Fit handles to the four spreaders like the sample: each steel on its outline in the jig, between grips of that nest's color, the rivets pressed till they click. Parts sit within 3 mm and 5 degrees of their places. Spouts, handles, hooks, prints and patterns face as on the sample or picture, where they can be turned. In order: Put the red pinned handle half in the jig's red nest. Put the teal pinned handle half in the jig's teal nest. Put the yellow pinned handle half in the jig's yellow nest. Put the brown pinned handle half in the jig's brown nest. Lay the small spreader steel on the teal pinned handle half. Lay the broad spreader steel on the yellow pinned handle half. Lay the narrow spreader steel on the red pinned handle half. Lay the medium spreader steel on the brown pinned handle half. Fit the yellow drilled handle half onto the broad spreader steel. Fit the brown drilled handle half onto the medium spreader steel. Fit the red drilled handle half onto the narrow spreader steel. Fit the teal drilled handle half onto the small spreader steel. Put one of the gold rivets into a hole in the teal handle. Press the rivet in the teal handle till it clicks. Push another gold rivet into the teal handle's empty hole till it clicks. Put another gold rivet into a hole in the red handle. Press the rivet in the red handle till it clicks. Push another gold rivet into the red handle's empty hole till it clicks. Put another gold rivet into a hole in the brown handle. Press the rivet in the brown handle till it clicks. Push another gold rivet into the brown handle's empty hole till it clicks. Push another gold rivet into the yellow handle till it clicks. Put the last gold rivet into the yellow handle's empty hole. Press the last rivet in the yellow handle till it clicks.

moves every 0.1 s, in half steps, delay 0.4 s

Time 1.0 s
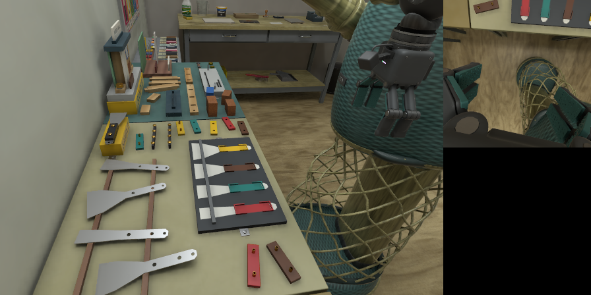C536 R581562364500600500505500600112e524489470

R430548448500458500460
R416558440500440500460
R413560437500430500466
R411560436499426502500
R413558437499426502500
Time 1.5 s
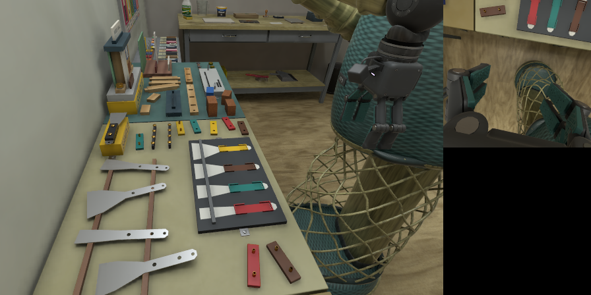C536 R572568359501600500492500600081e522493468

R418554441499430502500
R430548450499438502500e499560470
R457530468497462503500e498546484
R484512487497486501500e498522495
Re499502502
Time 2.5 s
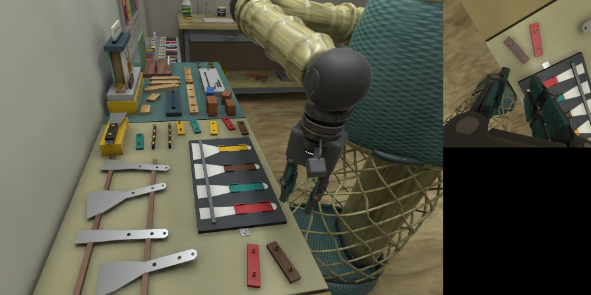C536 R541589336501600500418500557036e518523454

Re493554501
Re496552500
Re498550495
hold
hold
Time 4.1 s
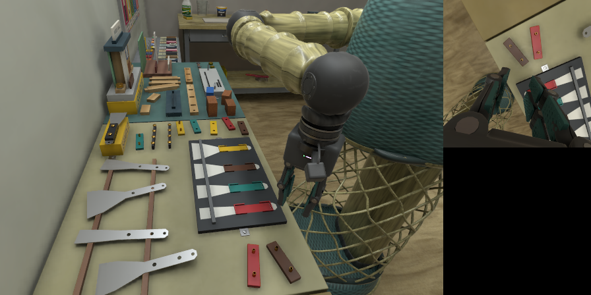C536 R538591334501600501414501551036e517539453

hold
hold
hold
hold
hold
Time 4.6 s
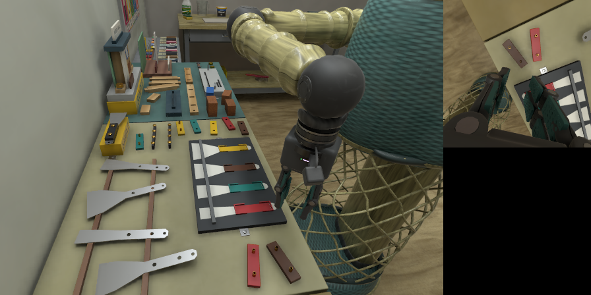C536 R538591334501600501413500550036e517537453

hold
R498500499500498500500e502464501
R494502498500496500500e505434504
Re504454500
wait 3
R500498500
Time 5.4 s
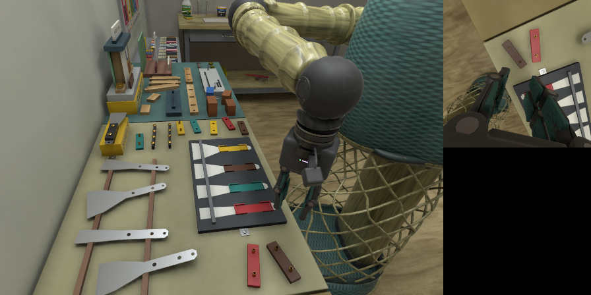C536 R537592334501600501413500549036e518530453

R497498503 B500500501
R496500505 B500500504
R496500505500502500500 B500500507
R495500507 B500500509
R490500509500502500500 B500500512
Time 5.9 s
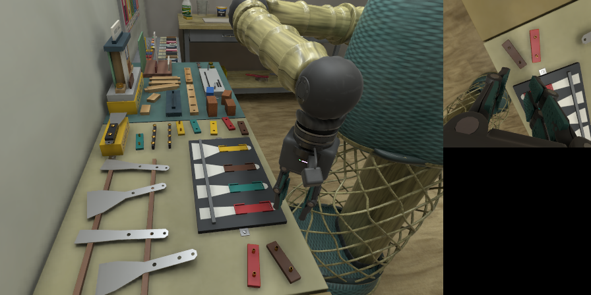C536 R537592334501600501413500549036e518528453

R486500513500504500500 B500500514
R481500518500504500500 B500500516
R479498521500506500500 B500500518
R478498523500506500500 B500500520
R474500525500506500500 B500500521
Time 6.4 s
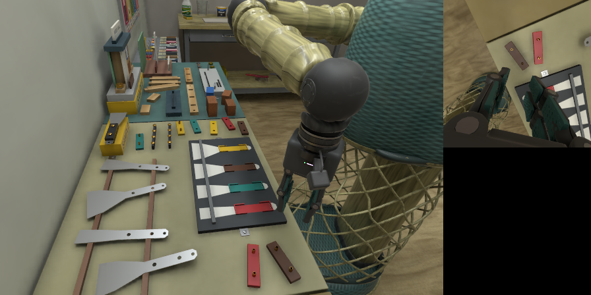C536 R539592332501600500412501547036e516528450

R470500530500508500500 B500500522
R467500533500508500500 B500500522
R464500533500508500500 B500500523
R465500533500508500500 B500500523
R465500533500508500500 B500500523
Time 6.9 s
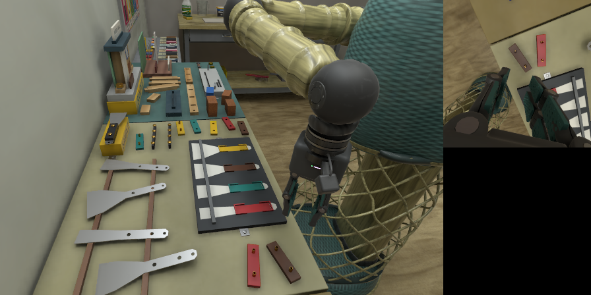C536 R541592330501600500411501546036e513528447

R465498535500510500500 B500500522
R466498535500510500500 B500500521
R465500535500508500500 B500500520
R466500532500508500500 B500500519
R468500531500508500500 B500500517
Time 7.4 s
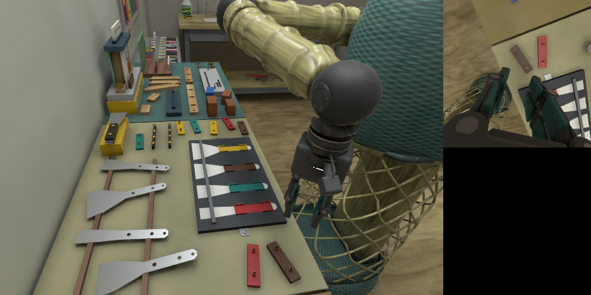C536 R541592329501600500411501545036e508528446

R472500529502506501500 B500500515
R474500525502506501500 B500500512
R476500522500506500500 B500500510
R480500520500506500500 B500500508
R485498516501504498500 B500500505
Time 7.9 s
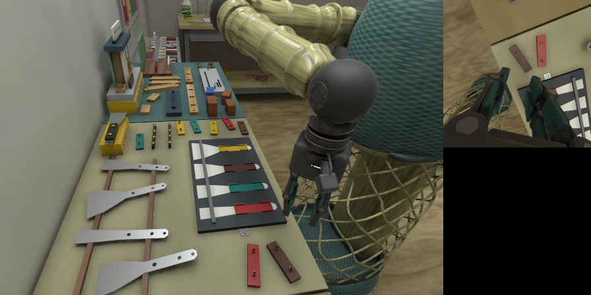C536 R541592330501600500411501546036e505527446

R488498511500504500500
R490500510
R492500509
R495500506
hold
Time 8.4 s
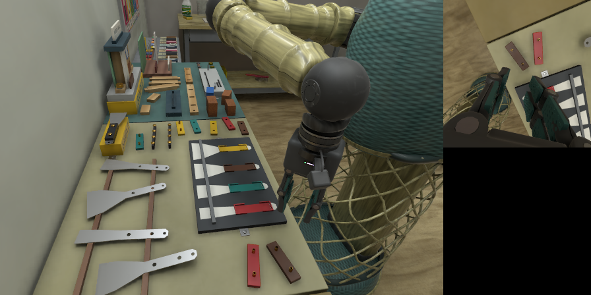C536 R538592332501600500412501547036e502527447

hold
R494496495
R482492488500498500500
R461494471500490500500
R447500457500480500500
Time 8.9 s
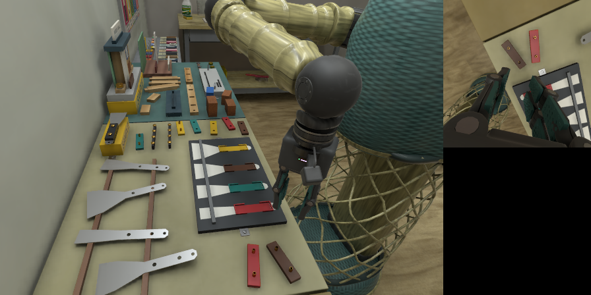C536 R537592334500600500412500548036e501527449

R445512456500474500500
R452526464499472502500
R463546473499470502500
R472564480499468502500
R483576486499468502500
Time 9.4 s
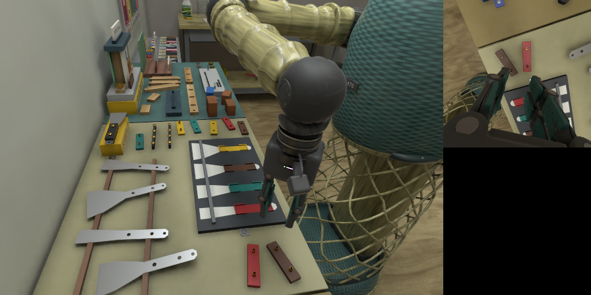C536 R528591327501600500408501539036e502527446

R491574492499474502500
R497558497499484502500
R500536500
R500516500
hold
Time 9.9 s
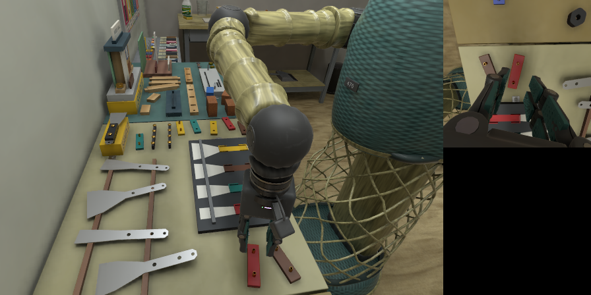C536 R520607321501600500401501511036e504536441

hold
hold
R503514503502500501497
R506530505
R506542505
R503544505
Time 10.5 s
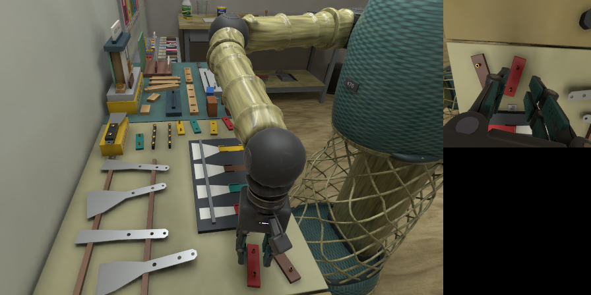C536 R519614321500600499400500507036e504541440

R505536504
R502524501500502500500
R500512500
R500504500500500500483
hold
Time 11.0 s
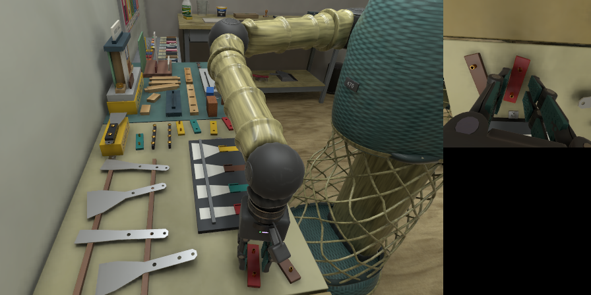C536 R520622322500600500400500507033e504545440

hold
hold
R500496500
R500482500
R500468503500502500500e497490507
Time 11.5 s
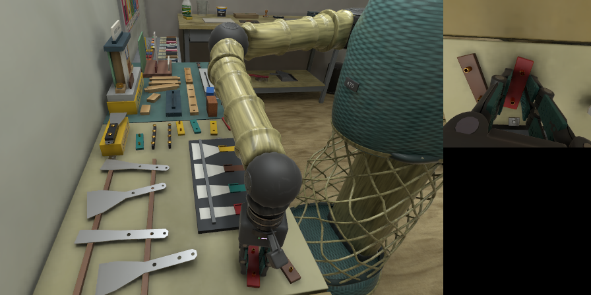C536 R521625322500600500400500507025e504546440

R503460515500508500500
R505460529500520500500
R505468545500542500500
R506482556500560500500
R508492560500568497500
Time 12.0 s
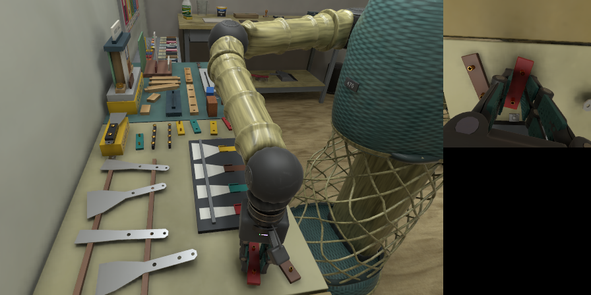C536 R521622322500600500400500508025e504545440

R507496562500572497500
R507498562501572498500
R507500562500572500500e483496553
R508504560500572500500e483502556
R506506559501568498500e487502548
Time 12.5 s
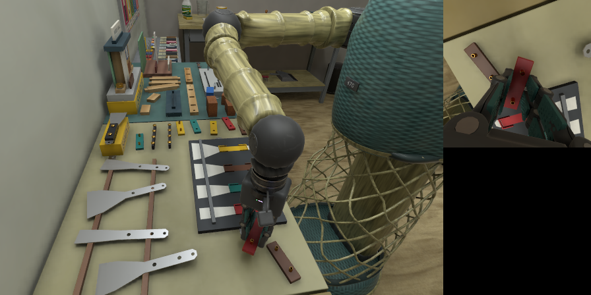C536 R522615335500600500413500548025e499540452

R506512556501558498500e488500547
R505520551501546498500e487510541
R503520531500526500500
R502522514
R500510503
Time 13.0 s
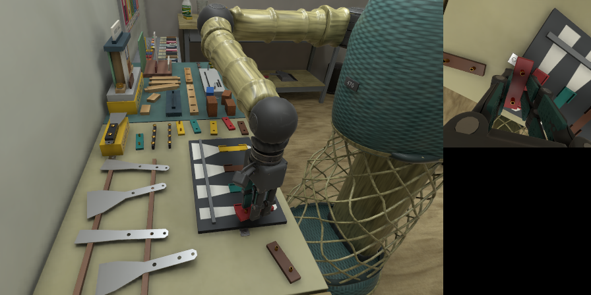C536 R524616353500600500467500594025e493539470

hold
hold
hold
R500500500
R500504500
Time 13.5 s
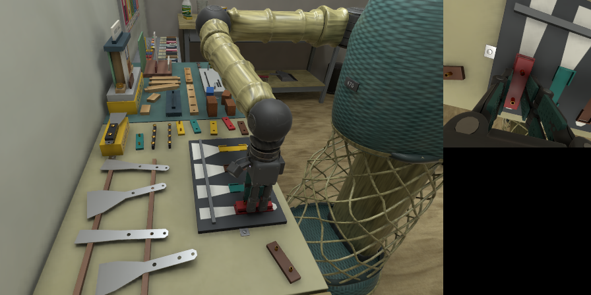C536 R525620359500600500483500599025e492541474

R499508502
R499510502
R500510500
R501512498
R500512500
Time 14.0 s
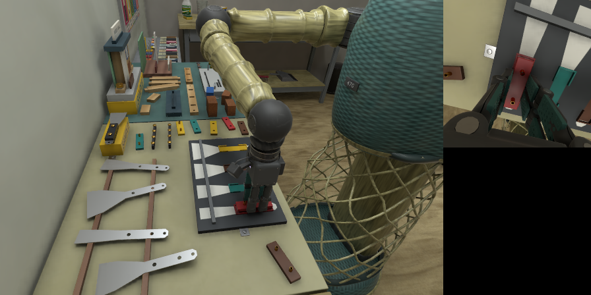C536 R525621359500600500483500599025e492541474

R500500500
hold
hold
hold
hold
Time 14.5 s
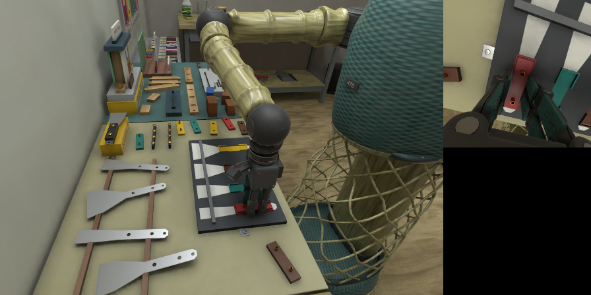C536 R524622359500600500483500599025e492542474

hold
R500500500500500500510
R500500500500500500507
hold
R500488500
R499470502
R480462515500504500500
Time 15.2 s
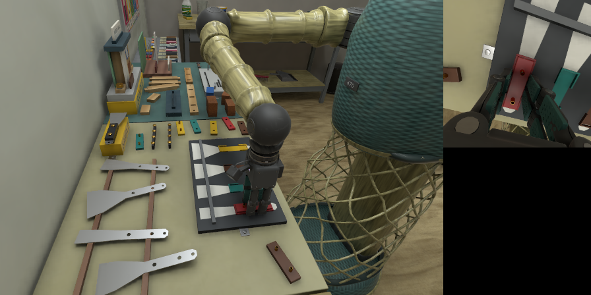C536 R524622359500600500483500599035e492542473

R456466536500508500500
R427476559500520500500
R405488573500538500500e491496585
R398496579500550500500e493504592
R396500581500554500500
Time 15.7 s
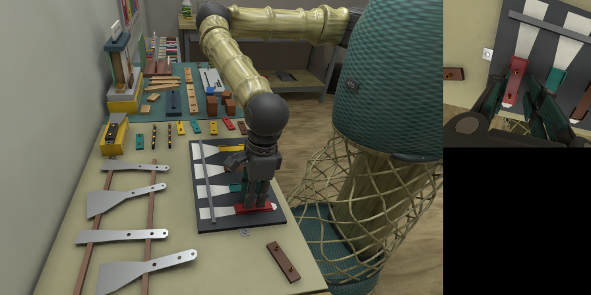C536 R521617361500600500485500599032e492538476

R396500581500554500500
R396500581500556500500
R396498581502556501500e505500573
R396498581502556501500e507502567
R398500579500556500500e508502563
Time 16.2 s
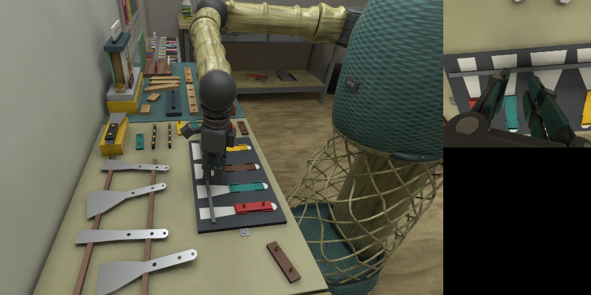C536 R495614382500600500525500597032e490537499

R398498579500556500500e509502559
R398498582502556501500
R399502581502554501500
R400500576500550503500
R405502573500544503500
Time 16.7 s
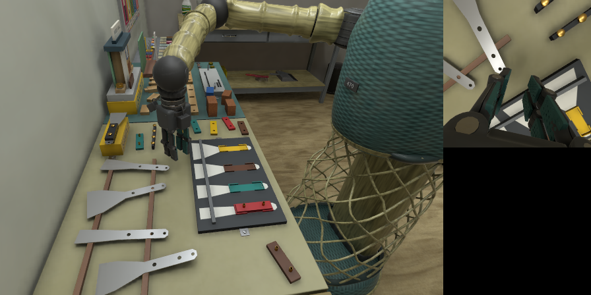C536 R466614404501600500571500570032e492537519

R421506563500532500500
R437512549500518500500e501516511
R459518531
R480520515
R495516503
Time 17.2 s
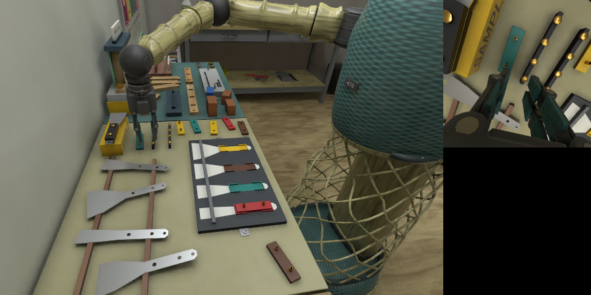C536 R439615425500600500595500531032e494537530

hold
hold
hold
hold
hold
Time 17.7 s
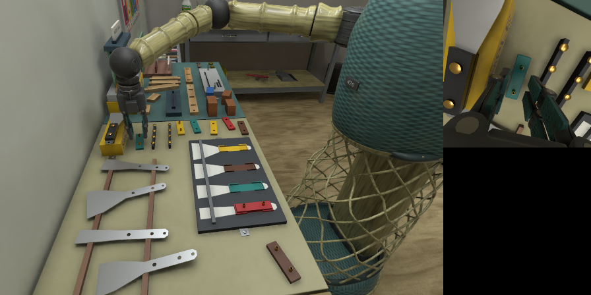C536 R431619432500600500597500526032e494540532

hold
R503498497
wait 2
R500500500
hold
R501504498
R501518496500502500500
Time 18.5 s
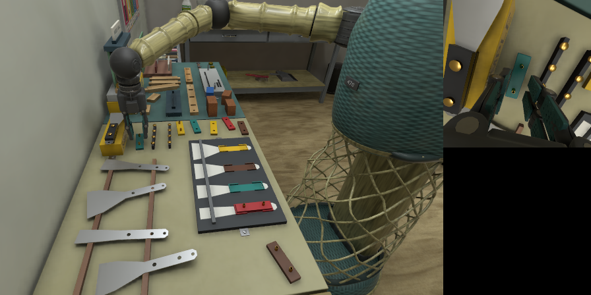C536 R432619431500600500597500526032e494540532

R499530494
R500530497
R500520500
R500510500
R501502498500500500485
hold
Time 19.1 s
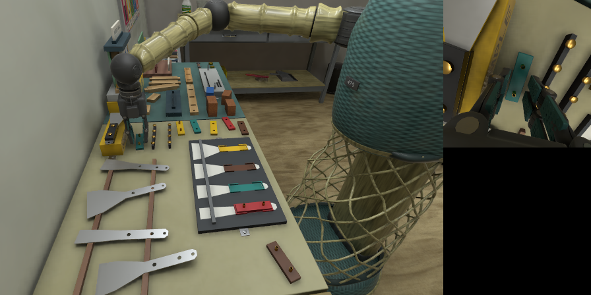C536 R432623430500600500597500525032e494542531

hold
hold
R500494500
R500478500
R505462497500498500490
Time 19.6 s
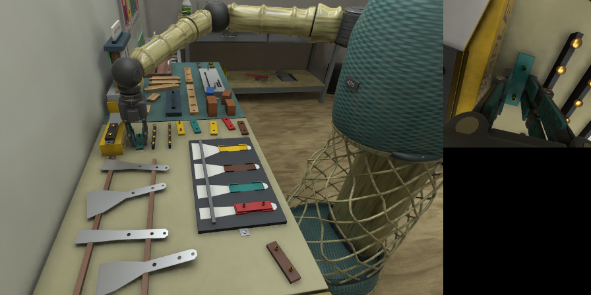C536 R432625430500600500597500525025e494543531

R524454486500496500500
R547456474500490500500
R575472455500474500500
R595486443500460500500e498496490
R606496439501450498500e495500481
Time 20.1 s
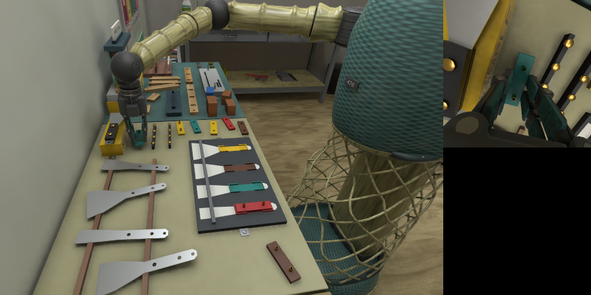C536 R433620430500600500597500526025e494541531

R609500438501444498500e495498478
R608500436501442498500e494496472
R608500436501442498500e491500460
R607502437501442498500
R607500437500440497500
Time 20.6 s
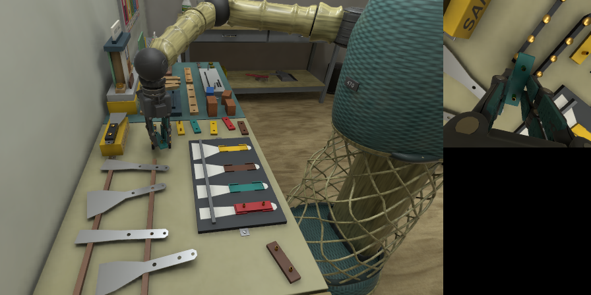C536 R459614415499600500579501561025e494536529

R609502438500442497500
R607500437500442500500e492500443
R607502437500442500500e493506435
R606502439501444498500e494508431
R598502442500452497500e497500431
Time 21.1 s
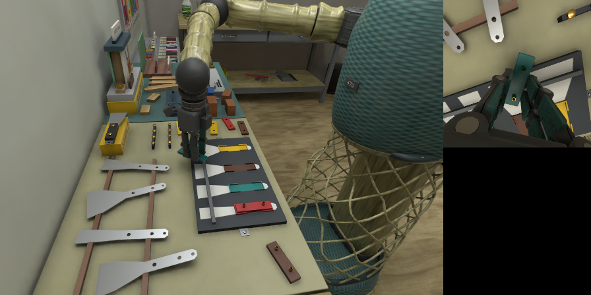C536 R485615400500600500540500592025e492536520

R587506449498462499500e499502438
R568512460500478500500e500510446
R549518470500490500500
R527522483
R512520494
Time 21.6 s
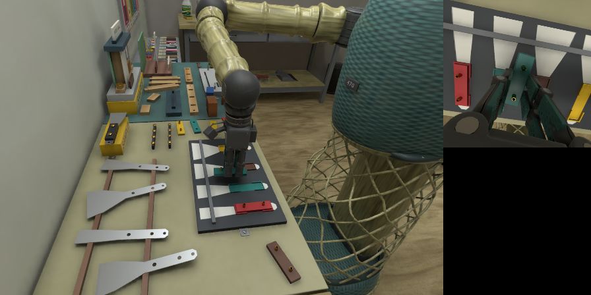C536 R513615383500600500491500600025e490536501

R503510500
hold
hold
R501500498
R500502500
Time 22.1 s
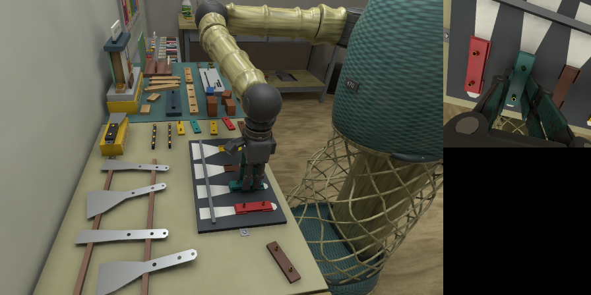C536 R523620378500600500483500599025e490539492

R502506501500498500500
R502508501
R500510500
R500510500
R500514500
R498496499
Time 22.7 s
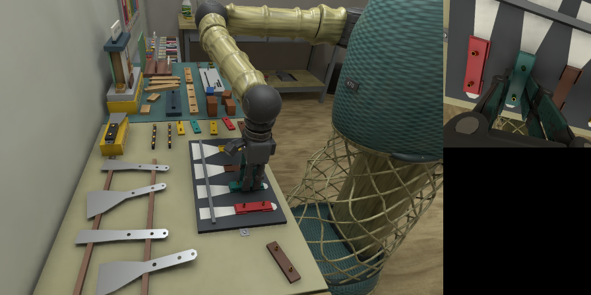C536 R523621378500600500483500599025e490539492

R498494499
hold
hold
hold
hold
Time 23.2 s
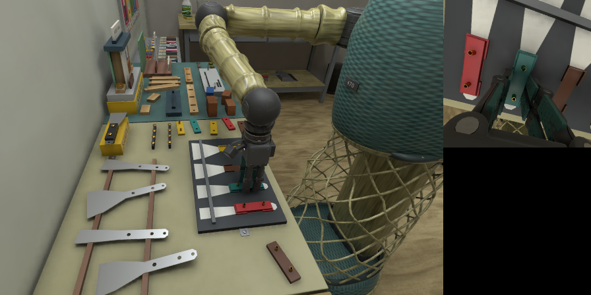C536 R523622378500600500483500598025e490540492

R501498498
R501494498
R500494500
R500496500
R500500500
R500504500
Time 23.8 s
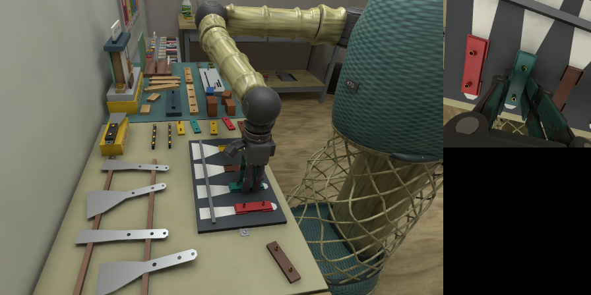C536 R523621378500600500483500599025e490539492

R500510500
R500512500
R500500500
hold
hold
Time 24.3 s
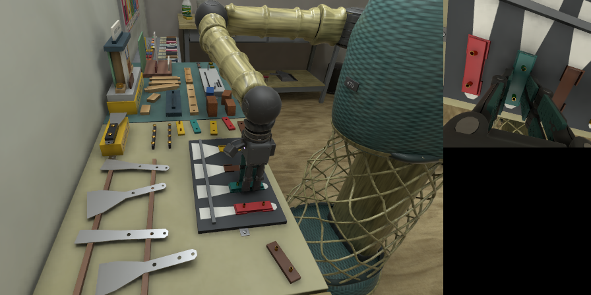C536 R523621378500600500483500598025e490539492

hold
hold
hold
R500498500
R500496500
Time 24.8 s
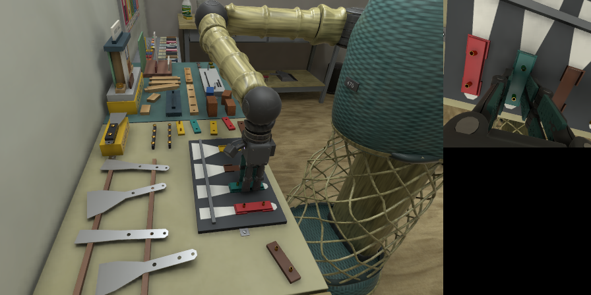C536 R523621378500600500483500598025e490539492

R500494500
hold
R498500499
R497506500
R500510500
R500500500
hold
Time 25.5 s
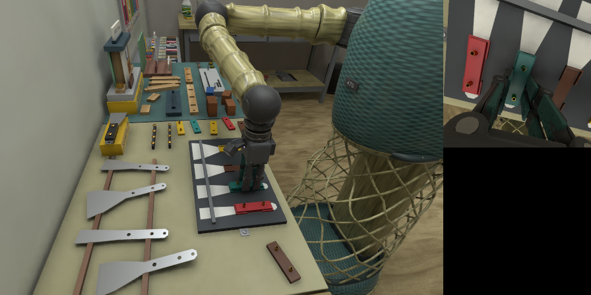C536 R523621378500600500483500598025e490539492

hold
hold
hold
hold
hold
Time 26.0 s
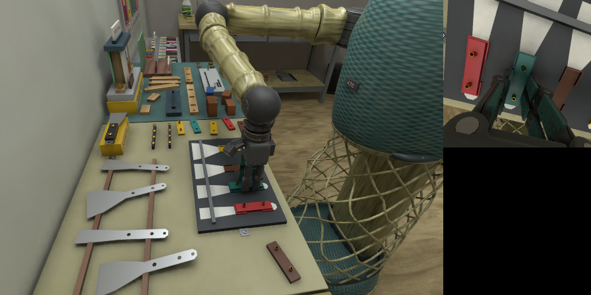C536 R522621378500600500482500598025e490539492

hold
R500498500
R502496501
hold
R503502500
R503508500
R502512501
R500500500
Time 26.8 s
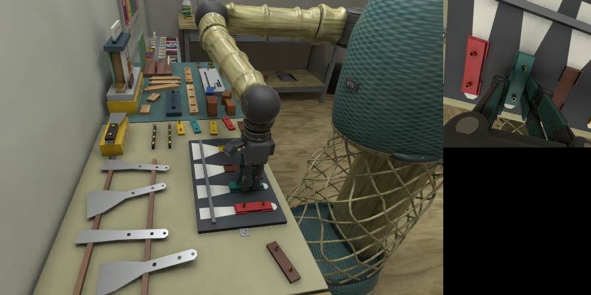C536 R522621378500600500483500598025e490538492

hold
hold
hold
hold
hold
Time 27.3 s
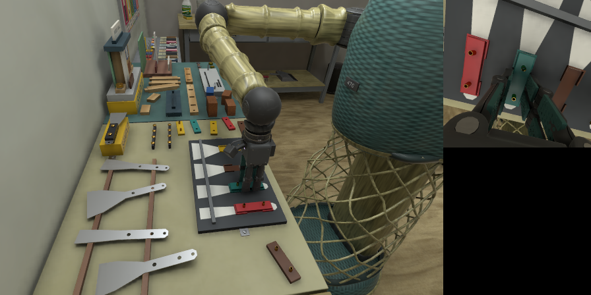C536 R523622378500600500483500598025e490539492

hold
R500496500
R500494500
hold
R501498498
R501502498
R501508498
R500512500
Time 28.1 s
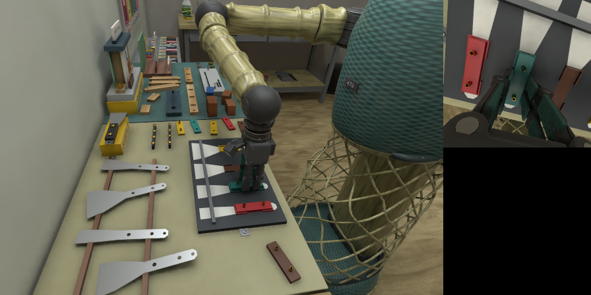C536 R523621378500600500483500598025e490538492

R500512500
hold
R500500500
hold
hold
